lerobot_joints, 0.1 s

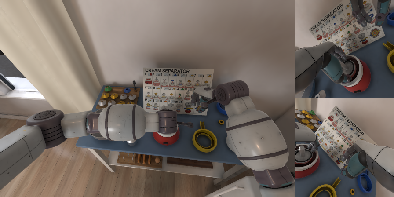R joints 12 48 11 111 52 -73 0, 586 -497 187, 0 0 -100, 99 16 -1, 26, tips 21 35 153, 34 82 154, 9 81 154. L joints 73 -3 -93 91 22 -90 91, 548 -322 112, 2 0 -100, -100 8 -2, 66, tips 21 -14 153, 34 -101 155, 9 -101 155. Torso joints 541. Base. Camera 147 -222 810, 65 -1 -76, -8 -99 -6
{"right_j1.pos": 11.6, "right_j2.pos": 48.0, "right_j3.pos": 11.0, "right_j4.pos": 110.6, "right_j5.pos": 51.7, "right_j6.pos": -73.4, "right_j7.pos": -0.4, "right_grip.pos": 22, "right_thumb_x.pos": 21.0, "right_thumb_y.pos": 34.6, "right_thumb_z.pos": 153.3, "right_index_x.pos": 33.6, "right_index_y.pos": 81.5, "right_index_z.pos": 154.3, "right_middle_x.pos": 8.5, "right_middle_y.pos": 81.4, "right_middle_z.pos": 154.5, "left_j1.pos": 73.2, "left_j2.pos": -3.0, "left_j3.pos": -93.2, "left_j4.pos": 91.1, "left_j5.pos": 22.0, "left_j6.pos": -89.9, "left_j7.pos": 90.7, "left_grip.pos": 55, "left_thumb_x.pos": 21.0, "left_thumb_y.pos": -14.1, "left_thumb_z.pos": 153.4, "left_index_x.pos": 34.0, "left_index_y.pos": -100.6, "left_index_z.pos": 154.8, "left_middle_x.pos": 8.7, "left_middle_y.pos": -100.6, "left_middle_z.pos": 154.7, "t1.pos": 541.2, "forward.pos": 0.0, "left.pos": 0.0, "turn_left.pos": 0.0}

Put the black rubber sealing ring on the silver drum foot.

{"right_j1.pos": 11.6, "right_j2.pos": 48.0, "right_j3.pos": 11.0, "right_j4.pos": 110.5, "right_j5.pos": 51.7, "right_j6.pos": -73.4, "right_j7.pos": -0.4, "right_grip.pos": 22, "right_thumb_x.pos": 21.2, "right_thumb_y.pos": 34.3, "right_thumb_z.pos": 152.6, "right_index_x.pos": 33.4, "right_index_y.pos": 82.2, "right_index_z.pos": 154.3, "right_middle_x.pos": 8.5, "right_middle_y.pos": 82.0, "right_middle_z.pos": 154.7, "left_j1.pos": 73.2, "left_j2.pos": -3.0, "left_j3.pos": -93.2, "left_j4.pos": 91.1, "left_j5.pos": 22.0, "left_j6.pos": -89.9, "left_j7.pos": 90.7, "left_grip.pos": 59, "left_thumb_x.pos": 21.0, "left_thumb_y.pos": -12.7, "left_thumb_z.pos": 153.3, "left_index_x.pos": 34.0, "left_index_y.pos": -102.0, "left_index_z.pos": 154.8, "left_middle_x.pos": 8.6, "left_middle_y.pos": -102.8, "left_middle_z.pos": 154.7, "t1.pos": 541.2, "forward.pos": 0.0, "left.pos": 0.0, "turn_left.pos": 0.0}
